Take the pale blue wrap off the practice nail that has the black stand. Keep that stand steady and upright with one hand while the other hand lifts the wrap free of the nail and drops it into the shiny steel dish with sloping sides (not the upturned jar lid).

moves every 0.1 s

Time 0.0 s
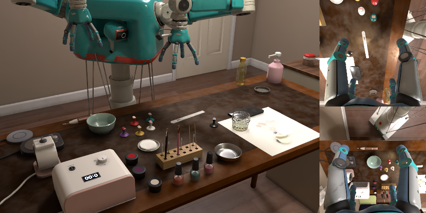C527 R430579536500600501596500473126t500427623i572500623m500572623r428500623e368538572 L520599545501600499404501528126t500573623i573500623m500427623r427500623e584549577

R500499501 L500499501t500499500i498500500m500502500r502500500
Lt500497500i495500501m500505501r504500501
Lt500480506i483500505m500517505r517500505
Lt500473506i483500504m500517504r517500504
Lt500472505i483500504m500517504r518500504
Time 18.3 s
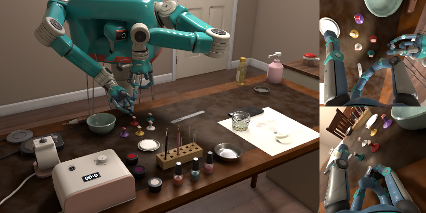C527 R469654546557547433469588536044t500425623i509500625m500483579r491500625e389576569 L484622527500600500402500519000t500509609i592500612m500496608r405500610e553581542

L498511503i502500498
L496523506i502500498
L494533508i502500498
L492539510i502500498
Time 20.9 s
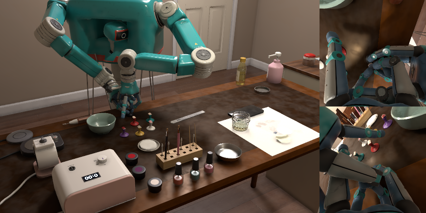C527 R469654546557547433469588536044t500425623i509500625m500483579r491500625e389576569 L470651543500600500402500521005t500510611i590500614m500491611r404500608e542601543

L501500500
L500500500
L500500501
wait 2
Li506500495m500504501
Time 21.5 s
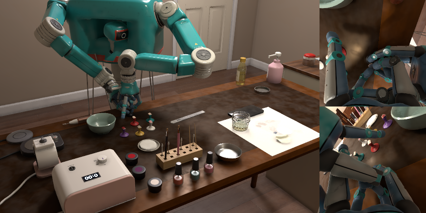C527 R469654546557547433469588536044t500425623i509500625m500483579r491500625e389576569 L470651543500600500402500521006t500510611i590500614m500491611r404500608e542601544

hold
Lm500505500
Lm500505500
Lm500506500
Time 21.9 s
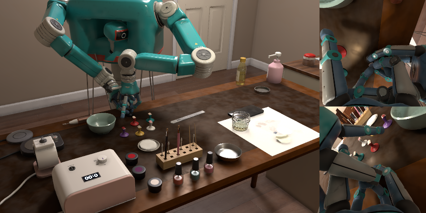C527 R469654546557547433469588536044t500425623i509500625m500483579r491500625e389576569 L470651543500600500402500521005t500511612i595500609m500493612r404500608e542601544

L500500501i501500499m500506501
Lm500507501
L499500501m500507500
Lt500497499m500504497
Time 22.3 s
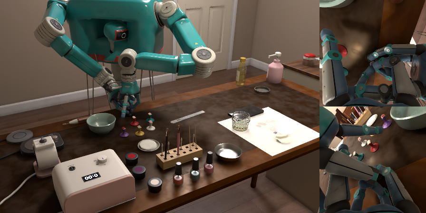C527 R468654546557547433469588536044t500425623i510500625m500483579r492500624e389576569 L470650543500600500402500521000t500510612i595500610m500497613r404500608e542600543

L498500501t500495497i499500501m500507494r503500503
Li496500503r505500504
L499499501i494500505r505500504
Lr505500504
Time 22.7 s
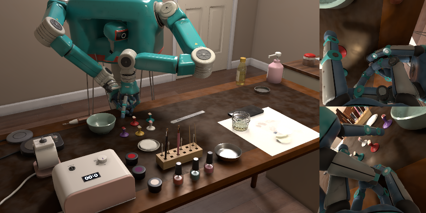C527 R469654546557547433469588536044t500425623i509500625m500483579r492500624e389576569 L470651543500600500402500521000t500508610i592500612m500498611r408500612e542601543

Li495500504r505500504
Lr505500504
Lr506500504
Lr506500504
Lt500497498m500506496
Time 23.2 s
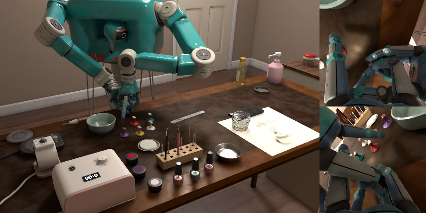C527 R469654546557547433469588536044t500425623i509500625m500483579r492500624e389576569 L470651543500600500402500521000t500508610i587500616m500498611r414500616e542601543

L500498501t500495496m500509493r505500503
L500497501i499500501r504500502
L500495500i498500501r504500502
L501494500m500509493r504500502
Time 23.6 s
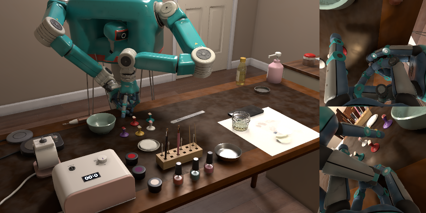C527 R469654546557547433469588536044t500425623i509500625m500483579r492500625e389576569 L470650543500600500402500521000t500508610i585500617m500498611r420500620e542600543

L501494500r504500502
L500494501i497500502
L500493501i496500502
L500493501r502500501
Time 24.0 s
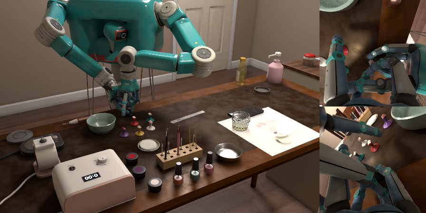C527 R469654546557547433469588536044t500425623i509500625m500483579r492500625e389576569 L470647543500600500402500521000t500508610i582500619m500499611r423500622e542599543

hold
Li497500501
Li496500502
Li496500502
L501498499i496500502
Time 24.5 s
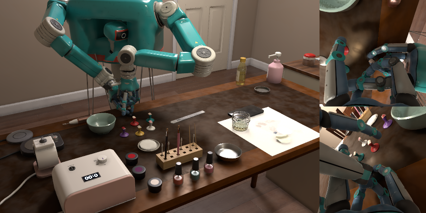C527 R469654546557547433469588536044t500425623i509500625m500483579r492500625e389576569 L470647543500600500402500521000t500508610i577500621m500499611r424500622e542599542

L506497491
L512494481
L519492470
L525490462
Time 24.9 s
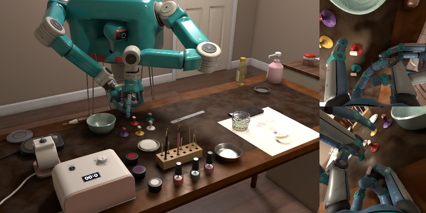C527 R469654546557547433469588536044t500425623i509500625m500483579r492500625e389576569 L476645533500600500402500521000t500508610i575500622m500499611r424500622e547595543

L530489462
L536488464499500500500
L541487471
L545486478
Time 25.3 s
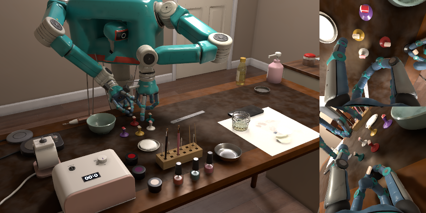C527 R469654546557547433469588536044t500425623i509500625m500483579r492500625e389576569 L489640520500600500402500521000t500508610i575500622m500499611r424500622e557587546

L547487482
L549488483
L550490483
L550493483
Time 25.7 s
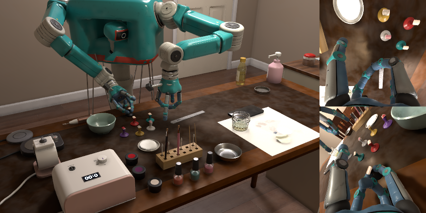C527 R469654546557547433469588536044t500425623i509500625m500483579r492500625e389576569 L513635511499600500402499521000t500508610i575500622m500499611r424500622e570577554

L549496483
L549498482
L549499482500500499500
L549499480
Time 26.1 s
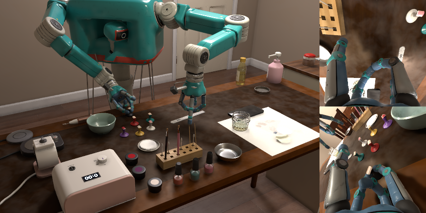C527 R469654546557547433469588536044t500425623i509500625m500483579r492500625e389576569 L534635503500600500402500521000t500508610i575500622m500499611r424500622e576572561

L544500474499500499500
L539501466
L531503458
L524503454
